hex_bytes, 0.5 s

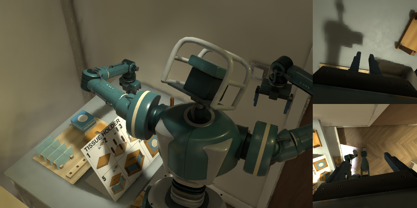R 441 984 1001, 0 100 0, 92 0 -39, 110. L -167 1240 1356, 1 100 0, 81 -1 -59, 24. Base. Camera 2117, -2 69 72, 100 3 0

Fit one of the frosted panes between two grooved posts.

8008008008008008000003694B27CB8047EB7E5C72800800800
